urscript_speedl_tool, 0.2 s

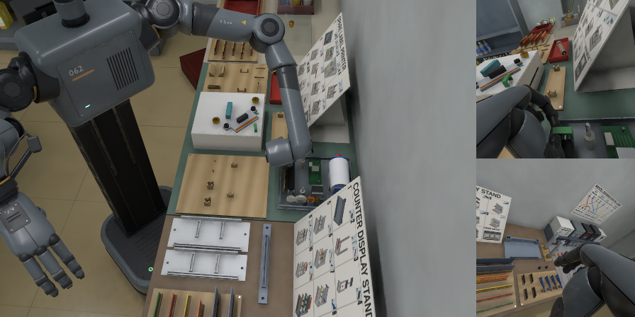R -348 649 331, 0 100 0, 65 0 -76, 96, tips 17 -13 122, 29 106 123, 6 107 125, -18 107 121. L 117 1076 875, 34 94 8, 33 -3 -94, 0, tips 17 -34 107, 25 -55 109, 6 -45 63, -14 -43 56. Base. Camera 1125, -4 77 64, 100 5 0

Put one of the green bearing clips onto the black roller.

speedl(in_tool([0.000, 0.000, 0.000, 0.00, 0.00, 0.00]), a=5) # right
rq_move(0) # right
set_thumb([0.000, 0.000, 0.000]) # right
set_index([0.000, 0.000, 0.000]) # right
set_middle([0.000, 0.000, 0.000]) # right
set_ring([0.000, 0.000, 0.000]) # right
speedl(in_tool([-0.010, -0.001, 0.025, 0.00, 0.00, 0.00]), a=5) # left
rq_move(255) # left
set_thumb([0.000, 0.000, 0.000]) # left
set_index([0.000, 0.000, 0.000]) # left
set_middle([0.000, 0.000, 0.000]) # left
set_ring([0.000, 0.000, 0.000]) # left
set_base([0.000, 0.000, 0.00])
